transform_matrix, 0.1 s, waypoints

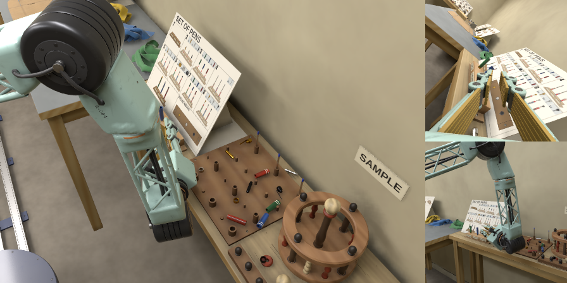R 735 -107 96, 37 93 -5, 74 -26 63, 18. Camera 453 -895 869, 35 61 -71, 87 -49 0
matrix: -0.571 0.735 0.366 0.735 0.267 -0.256 0.929 -0.107 0.777 0.628 -0.050 0.096; gripper: 0.018

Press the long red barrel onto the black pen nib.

matrix: -0.772 0.600 0.212 0.739 0.247 -0.024 0.969 -0.139 0.586 0.800 -0.130 0.097
